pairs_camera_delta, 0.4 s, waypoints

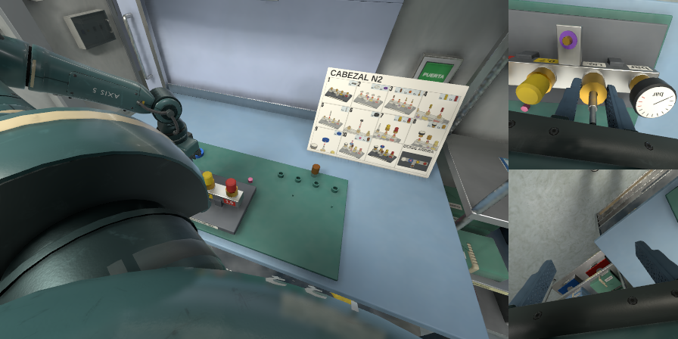R 386 170 154, 0 70 72, -68 -53 51, 110. L -196 6 618, 0 70 72, -87 -36 34, 33. Base. Head 47 46. Camera 559, 0 -70 -72

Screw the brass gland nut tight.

R: position x=+0 y=+0 z=+0 | L: position x=+0 y=+2 z=+1 rotation rx=+0.1 ry=-22.4 rz=-22.4 grip=+15 | base forward=+0 left=+0 turn_left=+0.0
